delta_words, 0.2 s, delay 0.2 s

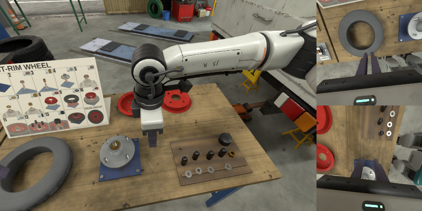R -20 396 238, -1 100 1, 11 1 -99, 35. L -397 365 118, 1 100 0, 99 -1 16, 12. Base. Camera 1363, 0 72 69, 100 0 0

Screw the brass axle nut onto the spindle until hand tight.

R right 115 down 25 away 2 ccw 11 tipright 1 L right 0 tipaway 0 B500500500
